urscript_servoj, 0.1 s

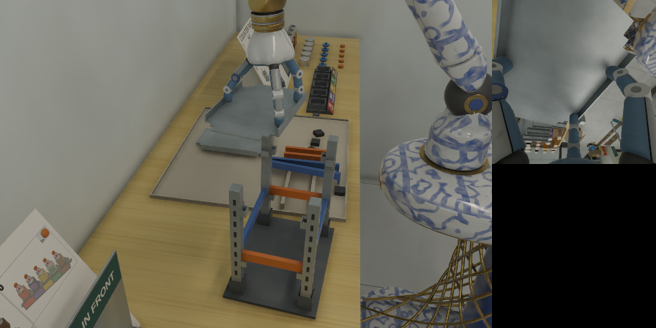R joints -1 29 43 70 -14 90 -128, 480 237 348, -9 3 -100, -97 20 10, 133, tips 0 -97 136, 56 30 150, -56 32 150. Torso joints 589. Base. Camera 367 1050 749, 17 -82 -55, -98 -20 0
servoj([-0.0123, 0.5127, 0.7433, 1.2281, -0.2529, 1.5731, -2.2322])
rq_move(16)
set_thumb([0.000, -0.097, 0.136])
set_index([0.056, 0.030, 0.150])
set_middle([-0.056, 0.032, 0.150])
set_torso([0.589])
set_base([0.000, 0.000, 0.0000])

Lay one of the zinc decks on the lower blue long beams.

servoj([-0.0744, 0.5247, 0.7596, 1.2182, -0.2658, 1.5777, -2.2194])
rq_move(0)
set_thumb([0.000, -0.109, 0.128])
set_index([0.061, 0.041, 0.148])
set_middle([-0.060, 0.041, 0.148])
